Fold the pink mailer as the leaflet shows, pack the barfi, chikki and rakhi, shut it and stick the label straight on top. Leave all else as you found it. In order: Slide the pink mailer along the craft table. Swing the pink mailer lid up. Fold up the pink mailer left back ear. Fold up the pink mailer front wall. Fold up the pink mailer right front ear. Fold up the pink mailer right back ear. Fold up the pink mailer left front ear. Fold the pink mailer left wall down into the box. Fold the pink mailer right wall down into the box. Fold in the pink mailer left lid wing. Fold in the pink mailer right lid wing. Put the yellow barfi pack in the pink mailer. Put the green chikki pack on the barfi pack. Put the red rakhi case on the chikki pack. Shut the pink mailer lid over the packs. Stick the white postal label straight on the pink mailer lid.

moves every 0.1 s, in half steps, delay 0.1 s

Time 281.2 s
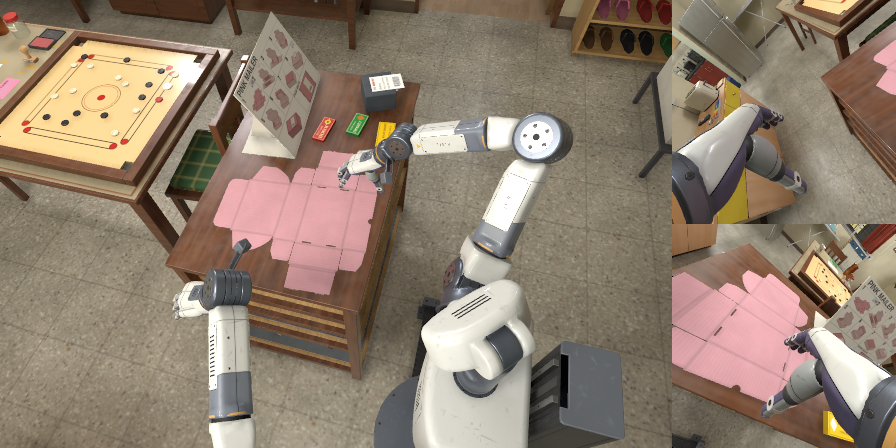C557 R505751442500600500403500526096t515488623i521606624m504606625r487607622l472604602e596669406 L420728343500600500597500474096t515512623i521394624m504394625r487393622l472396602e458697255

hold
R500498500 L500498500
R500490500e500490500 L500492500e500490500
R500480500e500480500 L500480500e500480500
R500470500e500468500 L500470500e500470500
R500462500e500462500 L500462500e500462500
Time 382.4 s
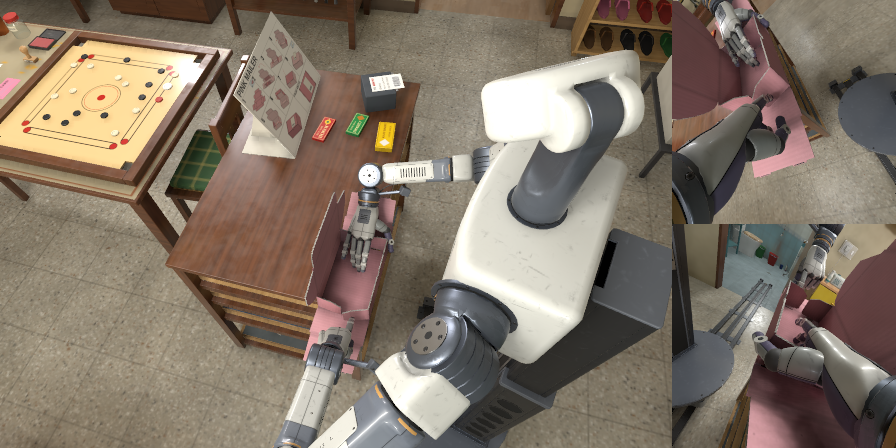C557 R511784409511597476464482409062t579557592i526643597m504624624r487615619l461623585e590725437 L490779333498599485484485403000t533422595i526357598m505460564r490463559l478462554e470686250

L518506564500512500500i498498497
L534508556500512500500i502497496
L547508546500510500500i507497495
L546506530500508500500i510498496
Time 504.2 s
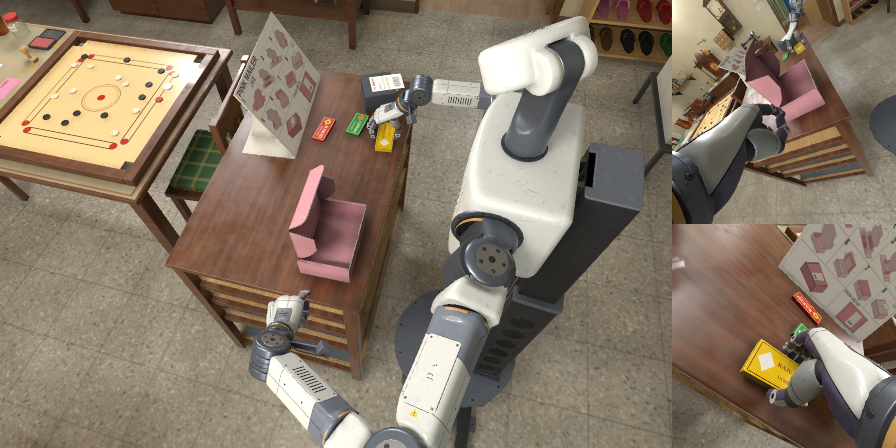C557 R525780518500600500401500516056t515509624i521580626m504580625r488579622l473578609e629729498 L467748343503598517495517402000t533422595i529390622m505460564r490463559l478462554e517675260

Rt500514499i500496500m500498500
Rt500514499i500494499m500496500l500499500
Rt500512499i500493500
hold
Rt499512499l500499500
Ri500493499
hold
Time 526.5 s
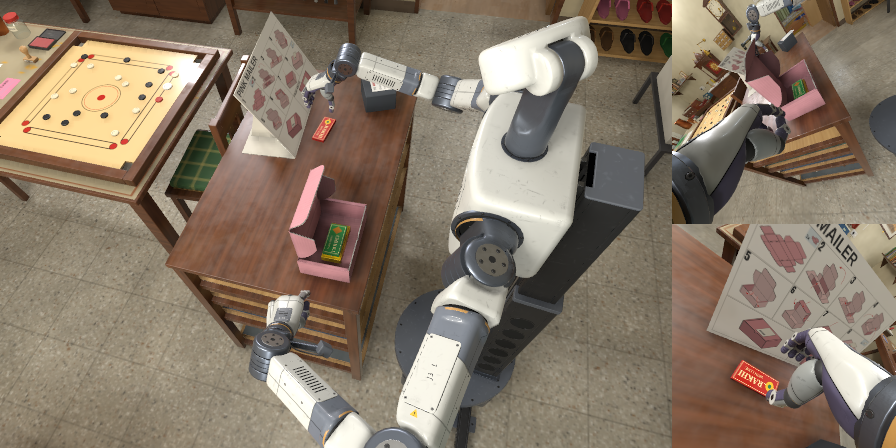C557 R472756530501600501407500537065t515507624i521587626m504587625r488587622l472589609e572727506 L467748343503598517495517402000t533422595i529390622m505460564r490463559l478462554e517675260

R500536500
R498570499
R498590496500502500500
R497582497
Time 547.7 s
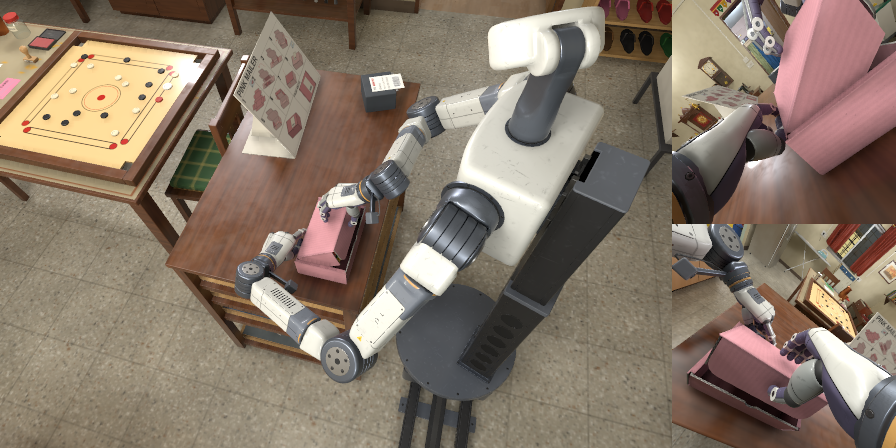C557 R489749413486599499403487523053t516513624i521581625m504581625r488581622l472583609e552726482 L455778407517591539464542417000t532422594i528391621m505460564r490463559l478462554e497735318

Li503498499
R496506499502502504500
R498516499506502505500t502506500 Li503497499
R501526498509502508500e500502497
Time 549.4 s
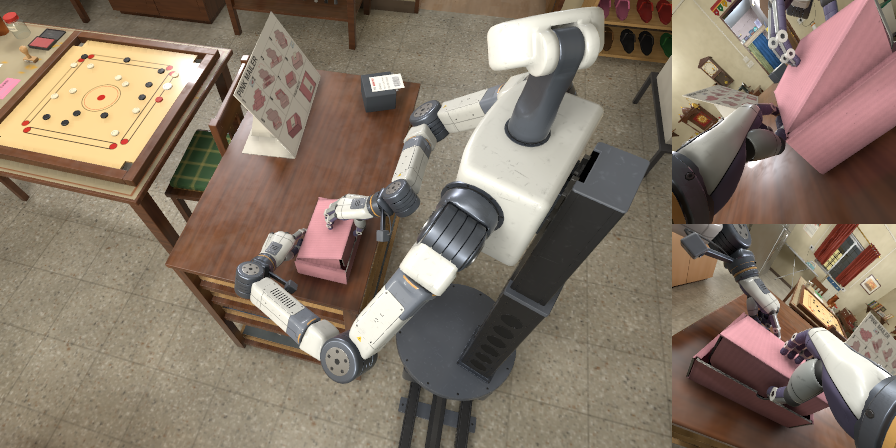C557 R493758412477597506406476523057t516512625i521583625m504584625r488581622l472583609e556730481 L455778407517591539464542417000t533422595i529390621m505460564r490463559l478462554e497735318

R518514497493500474500t500508499i500495500m500497500
R515514497491500467500e495498493 L500500500i500499500
R513512497491500464500i500495500m500495500r500503500l500503500
R510510498492500465500t499493501i500501500m500498500l500504500 Li499500500
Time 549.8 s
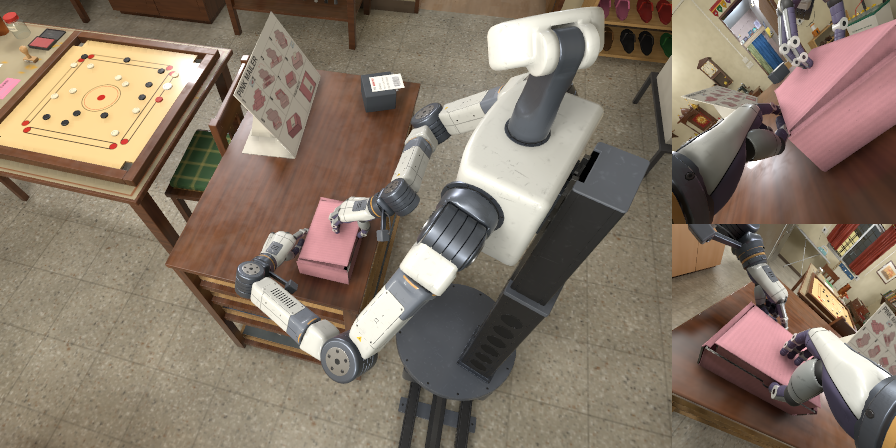C557 R497761411491600503403490523049t516519624i521581626m504584625r488578622l473580609e556731480 L456778407517591539464542417000t533422595i531388621m505460564r490463559l478462554e497735318

R507508498493500477500m500498500 Li498501500
Li498502500
R500502500500500497500i500501500m501500500
R500502500m500501500
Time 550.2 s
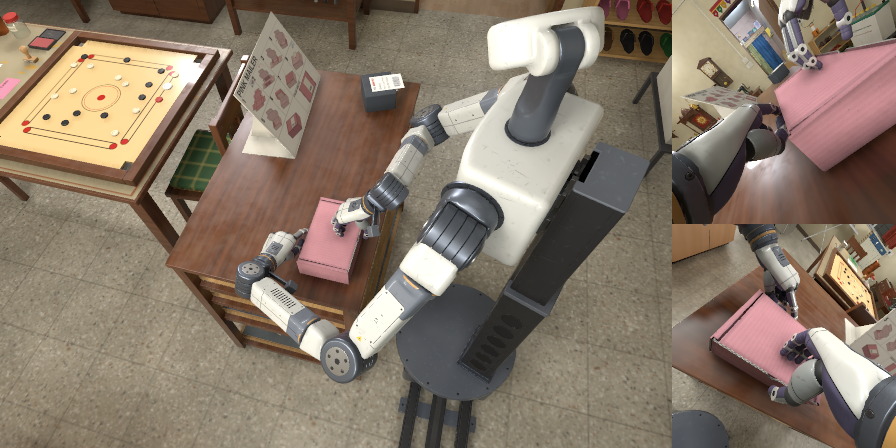C557 R499763410507600498403507524054t514512625i521582625m504581625r488581622l473584609e555731479 L456778407517591539463542417000t533422595i529390621m505460564r490463559l478462554e497735318

hold
hold
R500488500i500499500 L490484497
R502476501 L483464489496498502500
R499464504 L477440465488494505500
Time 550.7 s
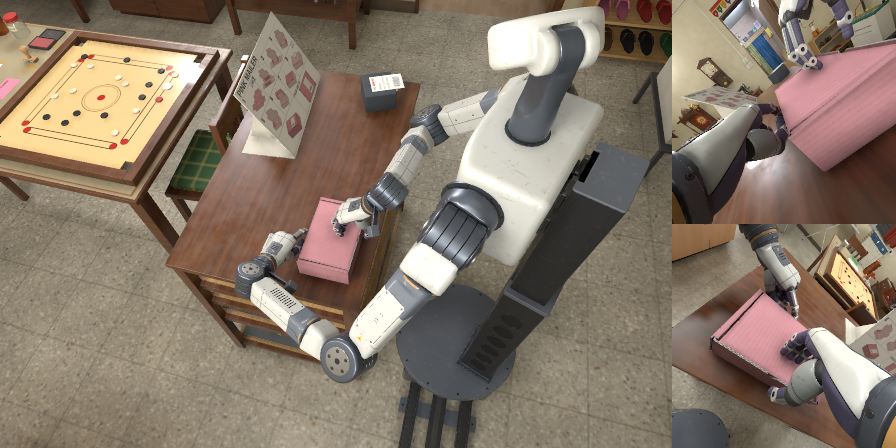C557 R499761410508600499403508524055t514512625i521582625m504582625r488581622l473584609e555730479 L455776406517591539464542417000t533422595i529390621m505460564r490463559l478462554e496734317

R501462508500500503500 L483430442481492508500e486442435
R502456520502500504500 L490426427477490509500
R503452531502500504500 L499430422474488510500
R502452538502500504500e499476533 L512438419472488508500
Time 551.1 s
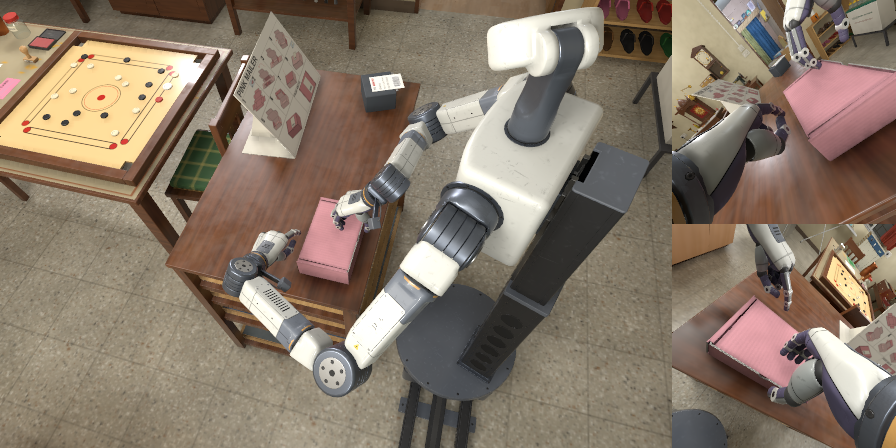C557 R499755412506600499403506524055t515512625i521581625m504582625r488581622l473584609e554729480 L451764396511595529466531411000t533422595i529390621m505460564r490463559l478462554e494725307

R501454540502500507500 L522448420470488509500
R501454537502500507500 L529456423470488509500
R502456535501500506500e501470534 L533462428470488509500e518392437
R503468525500500503500e498472527 L525474451478492505500e514428460
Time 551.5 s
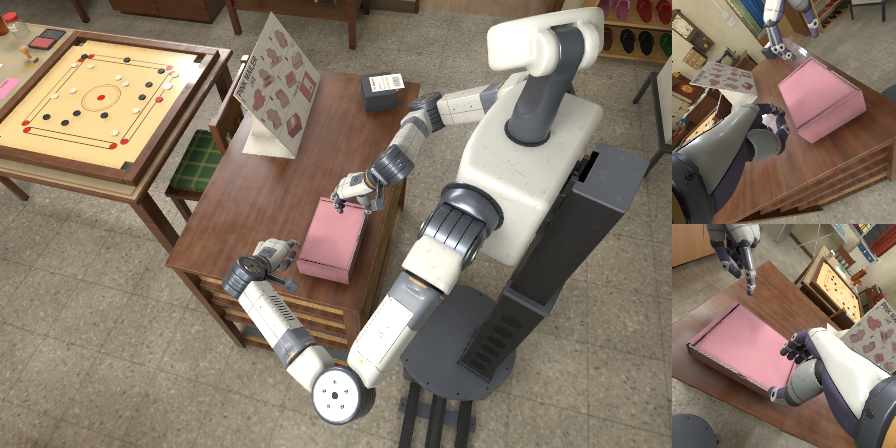C557 R499745420502600500403502524055t515512625i521581625m504582625r488581622l473584609e554724486 L455754380502599510473510404000t533422595i529390621m505460564r490463559l478462554e496705291

Re499482514 L512488479
hold
hold
hold
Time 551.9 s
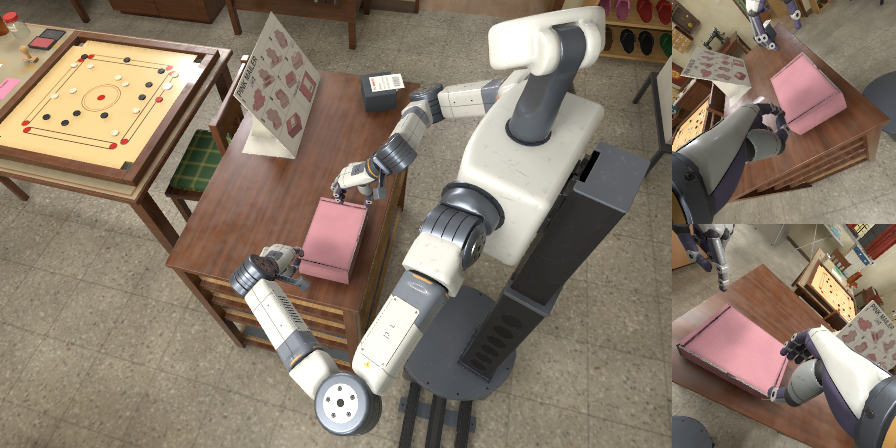C557 R500741423501600500403501524055t515512625i521581625m504582625r488581622l473584609e554721490 L458750373500600500476500403000t533422595i529390621m505460564r490463559l478462554e498696286

hold
hold
L501500498
R500500500
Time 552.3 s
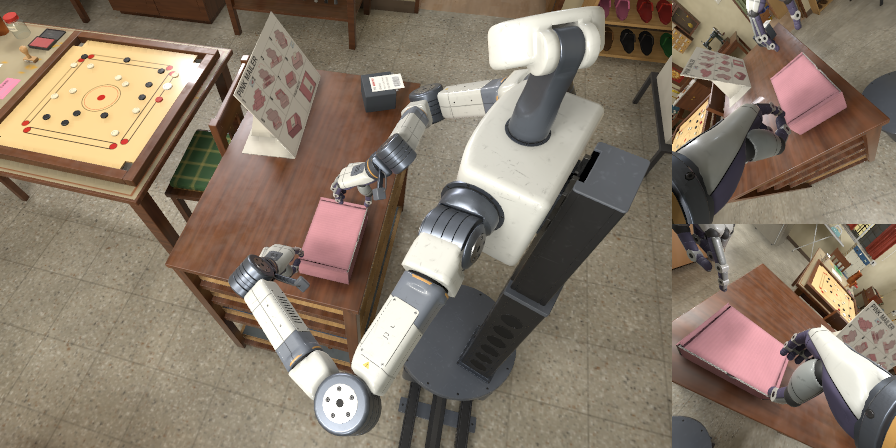C557 R500741423501600500403501524055t515512625i521581625m504582625r488581622l473584609e554721490 L458750373500600500476500403000t533422595i529390621m505460564r490463559l478462554e498696286

hold
hold
hold
R497498500
R493498499500498503500
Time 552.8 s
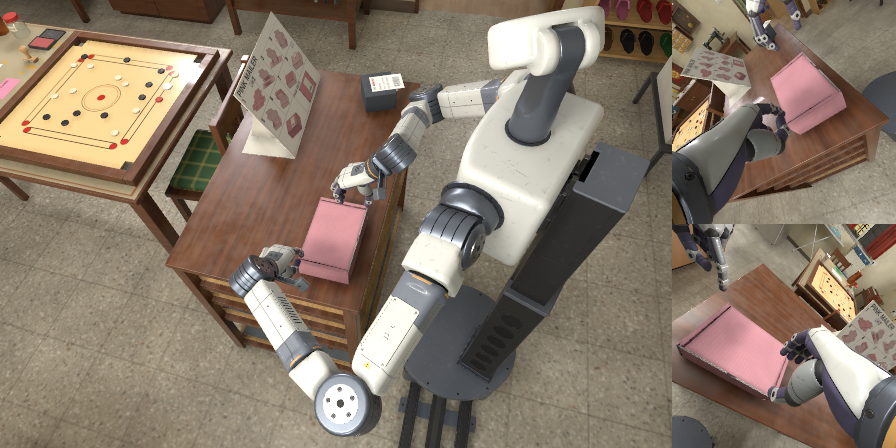C557 R500741423501600500403501524055t515512625i521581625m504582625r488581622l473584609e554721490 L458750373500600500476500403000t533422595i529390621m505460564r490463559l478462554e498696286

R487498500499494507500
R482498500500492510500
R475496503498490512500e509504508
R466494503499486514500e511506509
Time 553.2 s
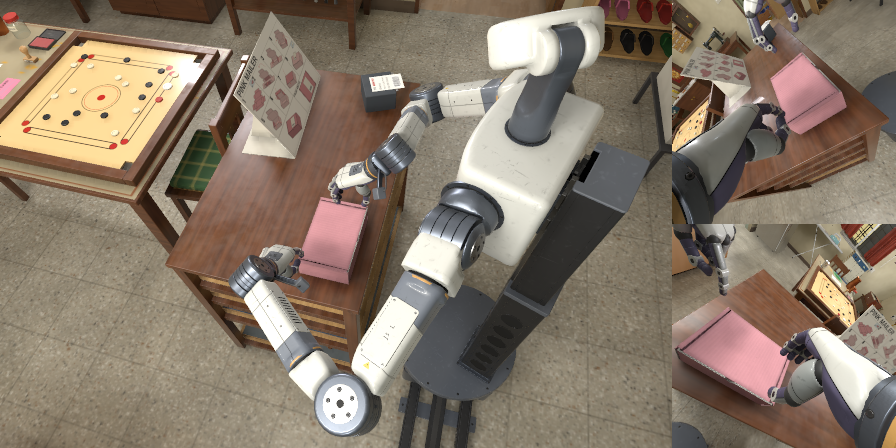C557 R497741423496600500402496520055t515512625i521581625m504582625r488581622l473584609e554720491 L458750373500600500476500403000t533422595i529390621m505460564r490463559l478462554e498696286

R461492504499484520500e514506511
R455488505501482524500e516502515
R452484508503480525500e517502517
R450480511504476529500e520502519
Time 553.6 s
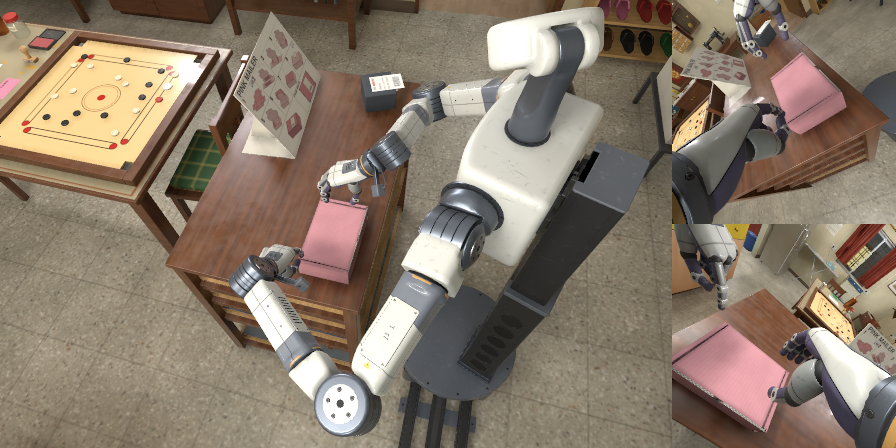C557 R488739424483599499402483508055t515512625i521581625m504582625r488581622l473584609e557721494 L458750373500600500476500403000t533422595i529390621m505460564r490463559l478462554e498696286

R447476514508474535500e522502521
R445472517511474537500e525504520
R447468521517472540500e526504522
R450464524520470542500e528502523
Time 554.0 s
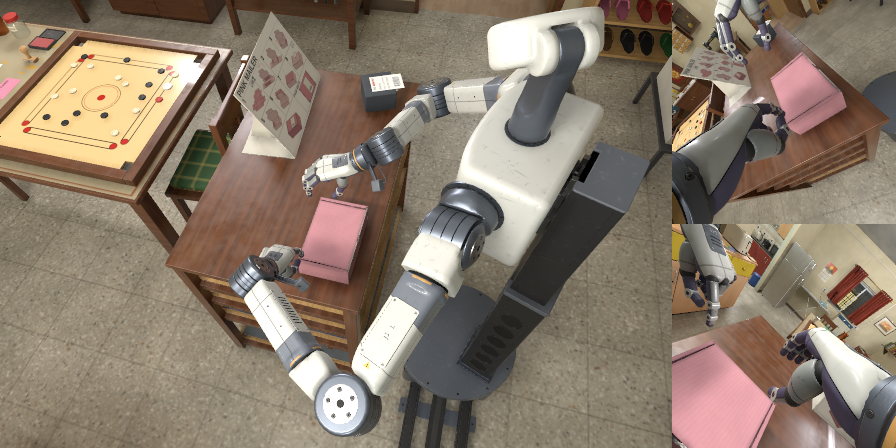C557 R478734426464593500407464492055t515512625i521581625m504582625r488581622l473584609e560721497 L458750373500600500476500403000t533422595i529390621m505460564r490463559l478462554e498696286

R454460525525468546500e531502525
R460458524529468550500e532502524
R466456526535468552500e534502525
R476458527539468553500e535502523
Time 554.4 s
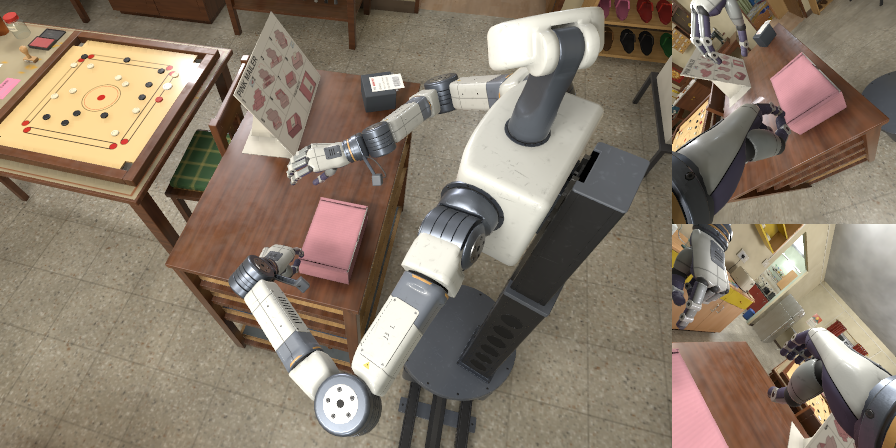C557 R466724431433574504430439461055t515512625i521581625m504582625r488581622l473584609e568721503 L458750373500600500476500403000t533422595i529390621m505460564r490463559l478462554e498696286

R485460524542466553500e537500525
R495464522547466554500e538500523
R504470521551466555500e538498523
R515478520555466553500e538498523
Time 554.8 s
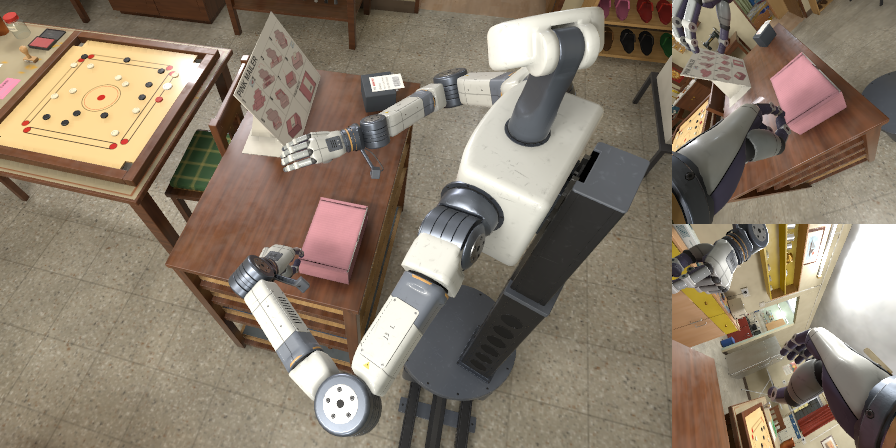C557 R463715436410544504466437430055t515512625i521581625m504582625r488581622l473584609e575721508 L458750373500600500476500403000t533422595i529390621m505460564r490463559l478462554e498696286

R522486523558466552500
R531496528561466552500
R537514540565468550500
R544532559572472548500
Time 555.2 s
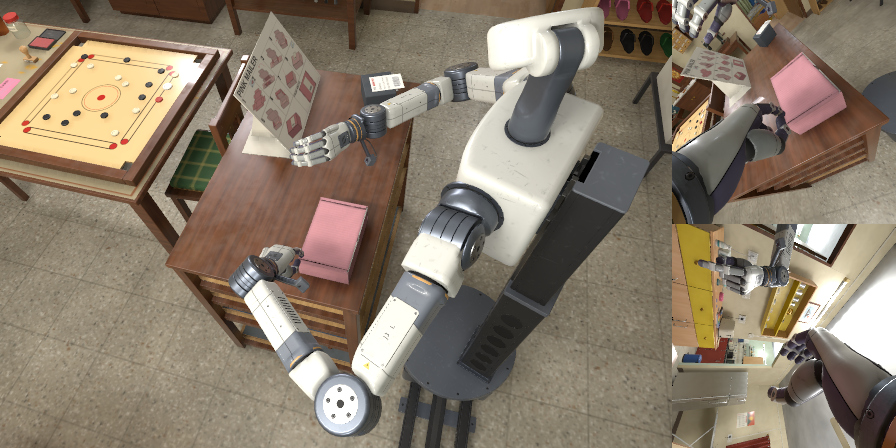C557 R467712441401509493504467406055t515512625i521581625m504582625r488581622l473584609e583719513 L458750373500600500476500403000t533422595i529390621m505460564r490463559l478462554e498696286

R549552595579476546500
R555572638588482541500e585474536
R564588684596490532500e599464537
R576590714596496519500e603454535
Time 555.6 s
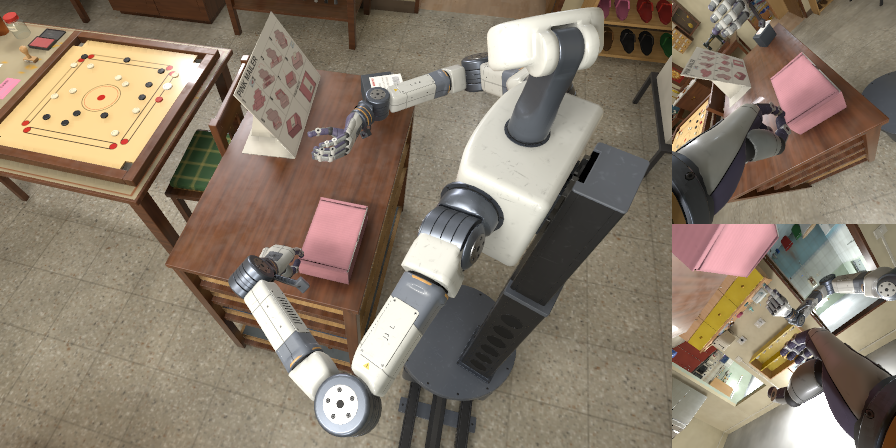C557 R478723462404487476520526406055t515512625i521581625m504582625r488581622l473584609e600715520 L458750373500600500476500403000t533422595i529390621m505460564r490463559l478462554e498696286

R587584729592502508500e602448529
R599570730585504500500e598444523
R612556720580502493500e593444516
R623542704573502487500e585446510
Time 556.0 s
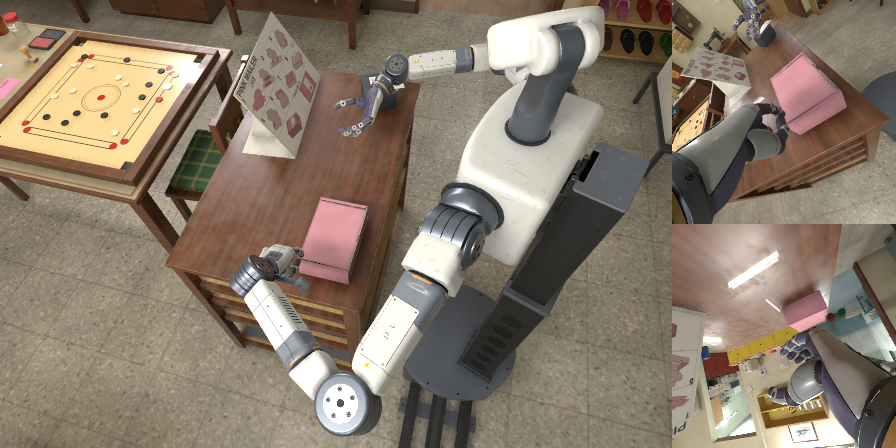C557 R493737501405496471517573434055t515512625i521581625m504582625r488581622l473584609e615707524 L458750373500600500476500403000t533422595i529390621m505460564r490463559l478462554e498696286

R631530690565502481500e580446503 L500498500
R637518674557500477500e571448499
R638506657551500475500e562450497
R633498634544500474500e558454493
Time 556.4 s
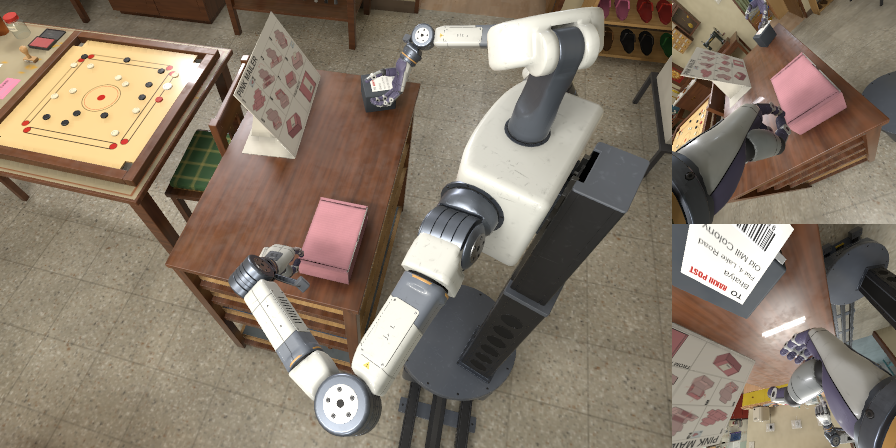C557 R522746543406523474529593477055t515512625i521581625m504582625r488581622l473584609e634694525 L458750373500600500476500403000t533422595i529390621m505460564r490463559l478462554e498696286

R625492615539500475500e552458491
R613488595532500477500e540466492
R599484578524502481500
R582484561518502484500
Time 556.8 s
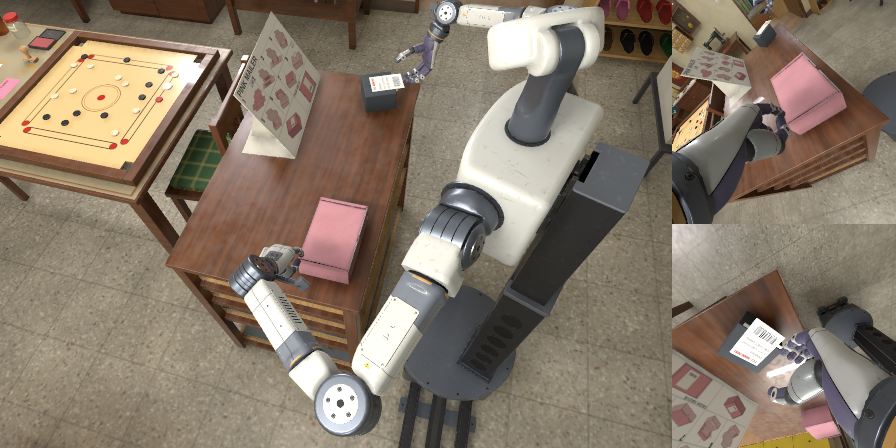C557 R547745565412544481544590501055t515512625i521581625m504582625r488581622l473584609e643687523 L458750373500600500476500403000t533422595i529390621m505460564r490463559l478462554e498696286

R564488545514500486500
R541492529509500489500
R523494516
hold
